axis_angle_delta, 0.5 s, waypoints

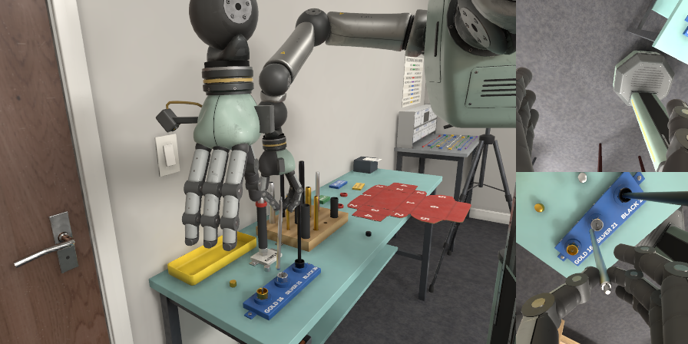R 465 4 217, -6 -3 -100, -86 -50 6, 4, tips 0 -11 145, 23 21 147, 0 11 146, -23 21 147. L 407 420 367, 0 0 -100, 0 -100 0, 126, tips 0 76 145, 23 -74 147, 0 -74 147, -23 -74 147. Base. Camera 241 795 524, 32 -91 -26, -95 -32 -4

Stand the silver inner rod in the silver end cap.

right position: 0.1 -0.3 -1.1; rotation: -0.56 0.83 0.00 3.3; gripper: 0.0; thumb: 0.0 1.5 -0.8; index: 0.0 0.0 0.0; middle: 0.0 -1.9 -0.8; ring: 0.0 0.0 0.0
left position: 0.0 0.0 0.0; rotation: -0.34 0.94 0.03 0.3
base: 0.0 0.0 0.0
